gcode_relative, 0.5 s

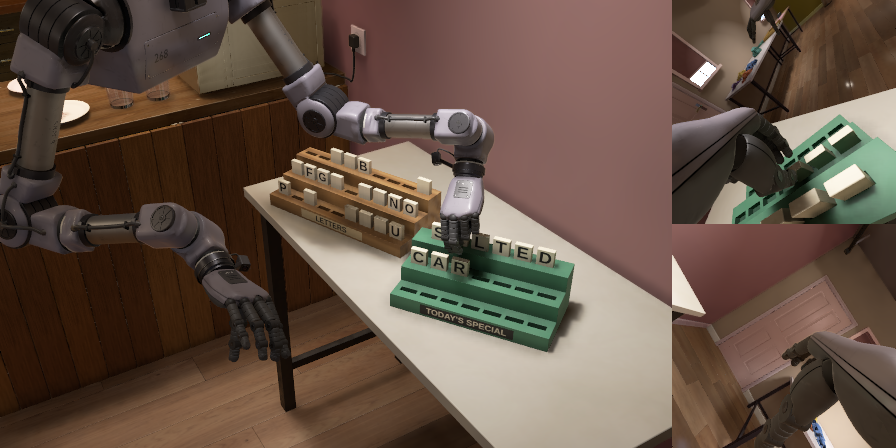R 422 -327 214, 38 -48 -79, 86 -13 49, 96, tips 15 -12 123, 26 105 124, 5 106 125, -16 106 122, -40 102 103. L 548 208 136, 14 -3 -99, -5 100 -4, 16, tips 14 -31 125, 22 -63 126, 5 -62 125, -11 -40 65, -27 -38 59. Base. Camera 975 -1012 965, -43 74 -52, 87 48 -4

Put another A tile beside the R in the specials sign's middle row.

T2 G91 G1 X-94.5 Y61.4 Z33.5 A1.0 B6.2 C36.6 S17.0
T2 M100 (ring) 0.2 0.0 1.4
